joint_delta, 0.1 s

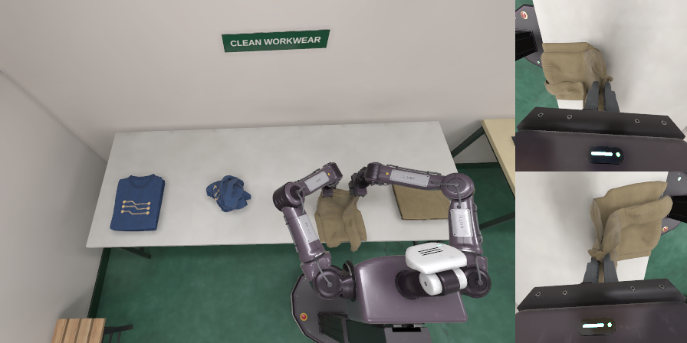R joints 104 9 -127 82 -52 20 75, 525 -29 231, 0 9 -100, -100 -1 0, 8. L joints 104 24 -126 89 -53 16 66, 526 108 231, 0 -12 -99, 100 0 0, 8. Torso joints 890. Base. Camera 16 409 1554, 44 3 -90, -1 -100 -4

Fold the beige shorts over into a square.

R499499499496499503499499 L499498499496499504497496 B503500500
